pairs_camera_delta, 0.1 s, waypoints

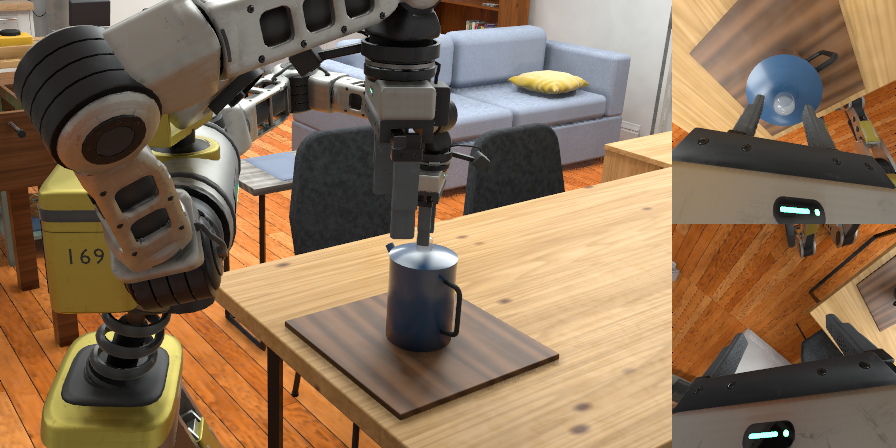R 54 -21 784, -2 93 37, -8 -37 93, 110. L 157 14 1447, -3 93 37, -24 35 -91, 54. Base. Camera 1507, 2 -93 -36

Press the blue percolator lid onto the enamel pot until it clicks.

R: position x=+0 y=+0 z=+0 | L: position x=+10 y=-46 z=-21 rotation rx=-0.1 ry=+0.2 rz=-0.5 | base forward=+1 left=+0 turn_left=+0.0
